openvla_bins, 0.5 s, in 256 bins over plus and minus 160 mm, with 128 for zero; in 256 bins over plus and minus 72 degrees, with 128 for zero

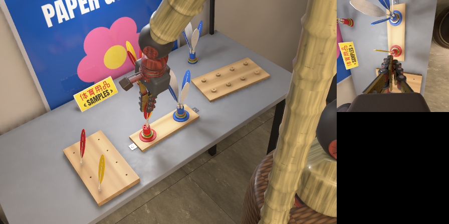R -58 -17 1031, -11 53 84, 60 71 -36, 0. Base. Camera 873, -7 -71 -70

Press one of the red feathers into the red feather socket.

129 134 133 128 128 128 0 128 128 128
